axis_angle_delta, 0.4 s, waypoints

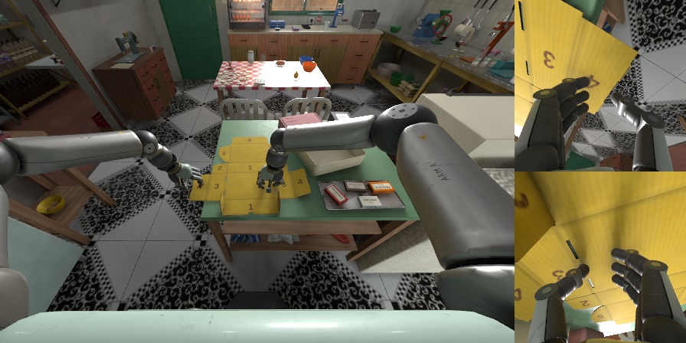R 616 -55 24, 22 6 -97, 13 99 10, 33, tips 0 -26 144, 23 25 146, 0 25 146, -23 25 146. L 612 296 28, 22 -17 -96, -36 90 -24, 33, tips 0 26 145, 23 -25 146, 0 -24 147, -23 -25 146. Base. Head 0 49. Camera 131 1 662, 66 0 -75, 0 -100 0

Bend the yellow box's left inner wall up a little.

right position: 0.0 0.0 -0.6; rotation: 0.97 0.05 0.24 0.5; gripper: 3.3; thumb: 0.0 -0.1 0.1; index: 0.0 0.0 0.0; middle: 0.0 0.0 0.0; ring: 0.0 0.0 0.0
left position: 0.3 -1.3 -0.7; rotation: 0.77 0.57 0.28 0.1; gripper: 3.3; thumb: 0.0 0.0 0.0; index: 0.0 0.0 0.0; middle: 0.0 0.0 0.0; ring: 0.0 0.0 0.0
base: 0.0 0.0 0.0
head: 0.1 0.0
